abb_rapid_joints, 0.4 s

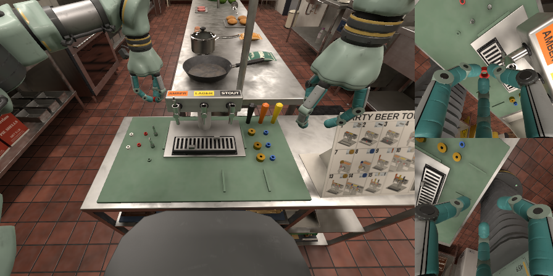R joints 138 47 -112 117 -91 110 27, 377 -227 1146, 0 0 -100, -100 -3 0, 45, tips 0 -31 147, 26 15 146, -26 15 146. L joints 108 28 -97 78 -114 117 6, 567 173 1067, -1 0 -100, 100 -8 -1, 11, tips 0 14 146, 11 -7 146, -12 -7 146. Torso joints 350. Base. Head 0 48. Camera 105 0 1383, 67 0 -75, 0 -100 0
T_ROB_R: MoveAbsJ [138.3,47.1,-111.6,117.4,-90.7,109.6,27.0], vmax, fine, tool0;
T_ROB_R: g_MoveTo 44.6;
T_ROB_R: Set_thumb [0.0,-30.8,146.8];
T_ROB_R: Set_index [26.0,15.1,146.3];
T_ROB_R: Set_middle [-26.0,15.1,146.4];
T_ROB_L: MoveAbsJ [107.9,28.2,-97.0,77.9,-114.0,116.8,5.7], vmax, fine, tool0;
T_ROB_L: g_MoveTo 11.2;
T_ROB_L: Set_thumb [0.0,14.1,146.2];
T_ROB_L: Set_index [11.1,-6.5,145.7];
T_ROB_L: Set_middle [-11.8,-7.1,145.7];
Set_torso [349.9];
Set_base [0.0,0.0,0.0];
Set_head [0.1,47.9];

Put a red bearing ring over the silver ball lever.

T_ROB_R: MoveAbsJ [138.3,47.1,-111.6,117.4,-90.7,109.6,27.1], vmax, fine, tool0;
T_ROB_R: g_MoveTo 45.2;
T_ROB_R: Set_index [26.5,15.7,146.4];
T_ROB_R: Set_middle [-26.9,15.3,146.4];
T_ROB_L: MoveAbsJ [107.5,16.9,-97.5,62.6,-113.9,117.5,6.5], vmax, fine, tool0;
T_ROB_L: g_MoveTo 0.0;
T_ROB_L: Set_thumb [0.0,8.2,143.1];
T_ROB_L: Set_index [4.5,-2.3,142.2];
T_ROB_L: Set_middle [-5.1,-2.9,142.3];
Set_base [0.0,-0.1,0.0];
